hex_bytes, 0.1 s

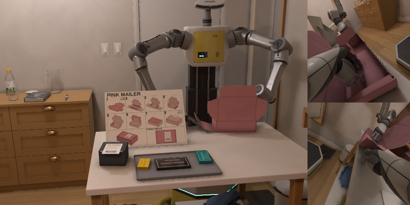R 163 645 1835, 10 100 0, 99 -9 -6, 38, tips 30 105 101, 29 155 105, 5 163 113, -19 156 105. L 500 615 1805, 0 100 1, 100 0 -3, 23, tips 16 -32 133, 26 -71 135, 7 -71 135, -11 -43 71. Base. Camera 633, -1 25 97, 100 2 0

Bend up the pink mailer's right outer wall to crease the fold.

7FF8A17898008008009D08008008007FF8097EB7FF7FF80D800800800800800800800800800C218008008008017F3806800800800800800800800800800
